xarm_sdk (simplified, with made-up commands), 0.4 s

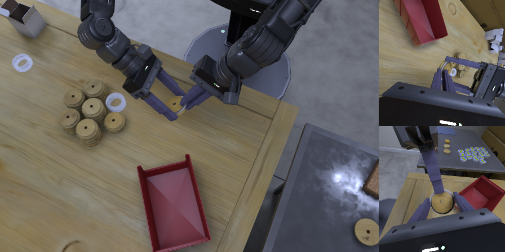R 640 2 222, 4 73 -68, 95 18 25, 69. L 629 31 242, 31 -48 -82, 2 -86 51, 7. Camera 936 201 959, -32 -18 -93, -44 90 -2
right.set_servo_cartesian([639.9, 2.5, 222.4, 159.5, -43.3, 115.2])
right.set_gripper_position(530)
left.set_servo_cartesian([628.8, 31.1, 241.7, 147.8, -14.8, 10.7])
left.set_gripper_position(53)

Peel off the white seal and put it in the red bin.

right.set_servo_cartesian([639.9, 2.4, 224.4, 159.3, -43.4, 115.3])
right.set_gripper_position(452)
left.set_servo_cartesian([628.9, 31.9, 240.7, 148.0, -14.7, 10.7])
left.set_gripper_position(1)
